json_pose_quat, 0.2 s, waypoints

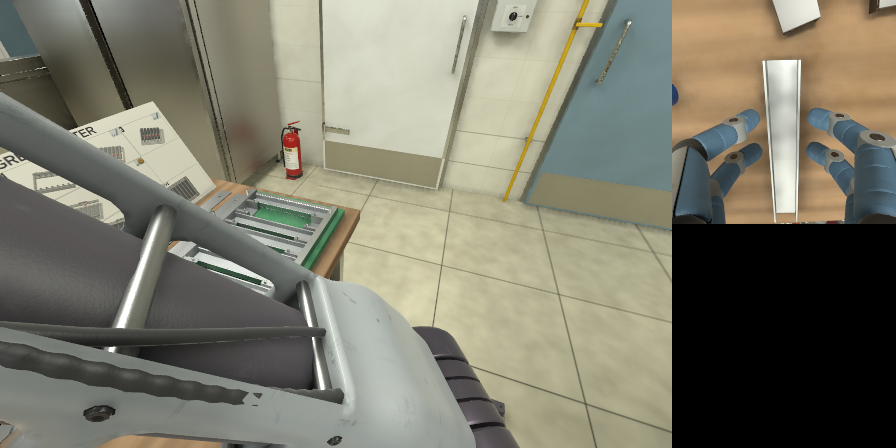R 591 451 50, -1 0 -100, 31 -95 0, 43, tips 19 -30 146, 18 30 146, -18 30 146, -18 -30 146. Base. Camera 277 126 535, 53 -58 -62, -74 -67 0
{"arm": {"position": [0.591, 0.451, 0.050], "rotation": [0.001, -0.988, -0.157, 0.004], "gripper": 0.043, "thumb": [0.019, -0.030, 0.146], "index": [0.018, 0.030, 0.146], "middle": [-0.018, 0.030, 0.146], "ring": [-0.018, -0.030, 0.146]}, "base": [0.000, 0.000, 0.000]}

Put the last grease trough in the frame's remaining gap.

{"arm": {"position": [0.591, 0.451, 0.031], "rotation": [0.002, -0.988, -0.157, 0.003], "gripper": 0.039, "thumb": [0.019, -0.027, 0.146], "index": [0.018, 0.026, 0.147], "middle": [-0.018, 0.027, 0.146], "ring": [-0.018, -0.027, 0.146]}}
